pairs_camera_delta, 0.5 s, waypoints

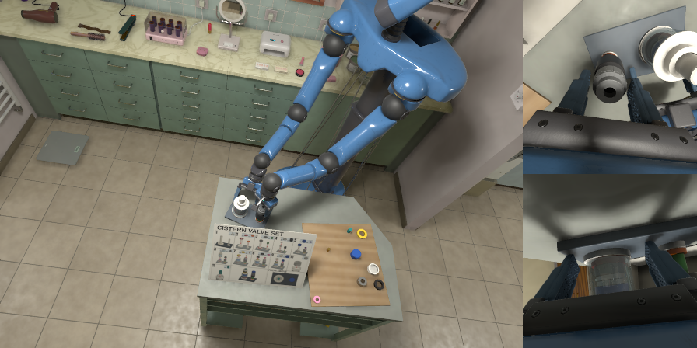R -79 143 1588, -37 91 17, 91 39 -10, 94. L 6 156 1474, -16 55 82, -66 -68 33, 54. Base. Camera 2287, 15 -54 -83

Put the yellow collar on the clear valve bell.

R: position x=-1 y=+5 z=+12 rotation rx=+1.3 ry=+0.5 rz=-0.2 | L: position x=+41 y=-18 z=-32 rotation rx=-6.1 ry=-12.4 rz=-1.5 grip=+6 | base forward=+0 left=+0 turn_left=+0.0
